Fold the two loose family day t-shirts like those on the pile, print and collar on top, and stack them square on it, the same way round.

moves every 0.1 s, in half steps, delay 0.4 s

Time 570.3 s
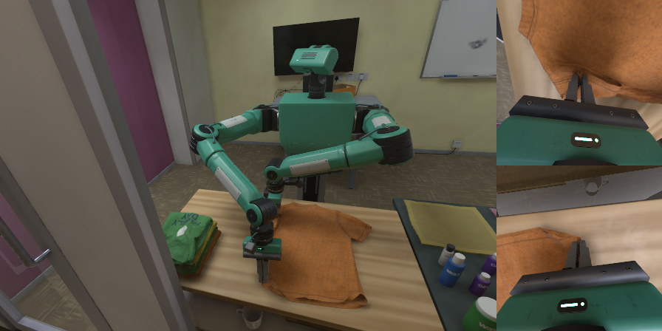C528 R500661364496594466402503520004e454580457 L518662436500600500480500402007e601575408

hold
L503500501
hold
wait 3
R505496502502500504500 L505480496500502500500
R508488503503500507500 L508462494500506500500
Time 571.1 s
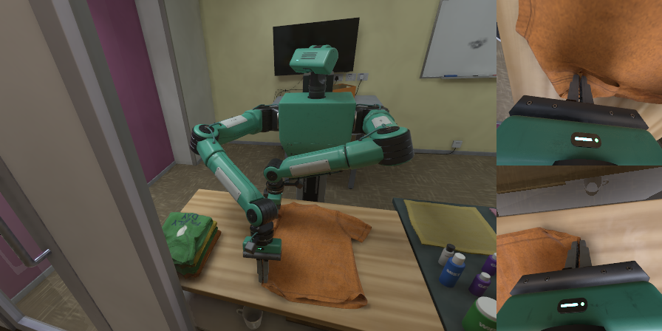C528 R500661364496594466402503520004e454580457 L518662435500600500480500402003e601575408

R512484501503500507500 L512458492500508500500
R513482500502500508500 L517462494500508500500
R515482499501502511500 L521464492500508500500
R519484498502504514500 L526468490500508500500
R522484496502504514500 L532470489500510500500e537480494
R527486496501506515500 L538472487500510500500e543480493
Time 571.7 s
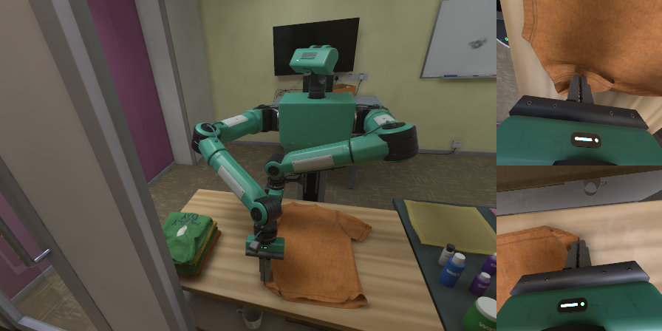C528 R501659364491594467402497520003e457577455 L520654433500600500475500403003e605571407

R525488497501506515500 L539478488500508500500
R525492497501504515500 L540486490500508500500
R523496498502504514500 L537494489501508502500
R523498498502506513500 L535500490501508502500
R522500496502506513500 L535504490501508502500
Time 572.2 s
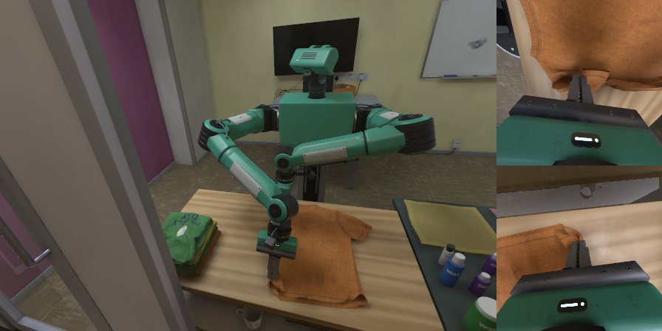C528 R507656363477592470404484525003e467573449 L528647430500600500467500406003e615566406

R521500497502504513500 L534506493501508502500
R520502500503504512500 L534506493500506504500
R520502500503504512500 L532508494500506504500
R520504500502504514500 L531510492502506504500
R517504499502506513500 L531512492501508502500
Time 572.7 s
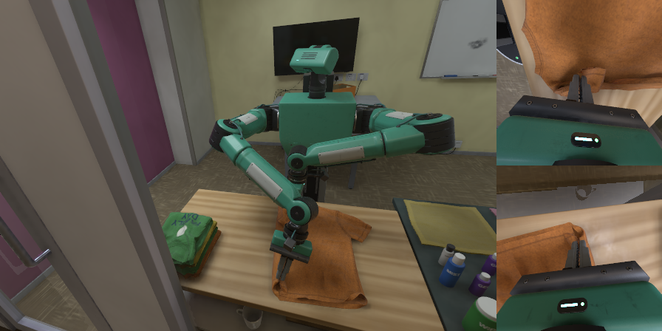C528 R513655361464589472408472529003e478573444 L538647427498600501460500408003e626567404

R515504499502506513500 L532514494499508503500
R513504500502504513500 L532516494500506504500
R513506500501504511500 L531520494500506504500e541512498
R511508499499504512500 L531524494500506504500e538510500
R509510500499504512500 L529528495500506504500e538516500
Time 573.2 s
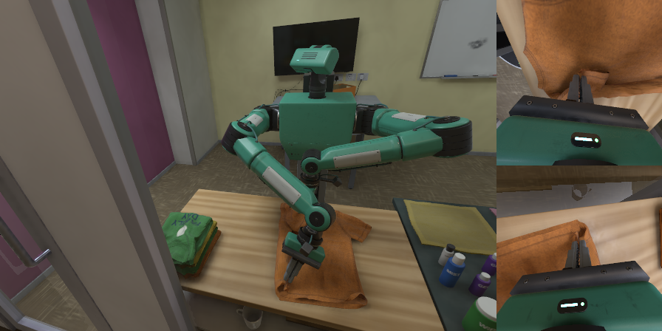C528 R518657360452585477414461532003e490575440 L547650424495600501454499411003e637569403

R509510500501504511500 L527528496500506504500e533524500
L517516499
R501500502
hold
hold
